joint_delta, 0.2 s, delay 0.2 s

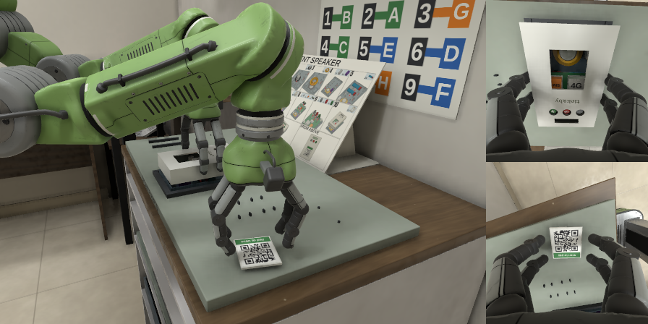R joints 22 -18 65 63 124 142 -66, 449 -348 917, 0 0 -100, -98 22 0, 66, tips 18 -41 147, 18 41 147, -18 41 147, -18 -41 147. L joints -33 3 45 66 117 152 63, 459 -47 930, 0 0 -100, -5 100 0, 104, tips 19 61 147, 18 -59 147, -18 -59 147, -18 61 147. Torso joints 760. Base. Camera 272 -703 1184, 37 85 -36, 92 -40 1

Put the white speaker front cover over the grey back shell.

R500500500500500500500501t500500500i500500500m500501500r500500500 L501505479510516481515507t500503500i500496500m500496500r500503500 B500500500
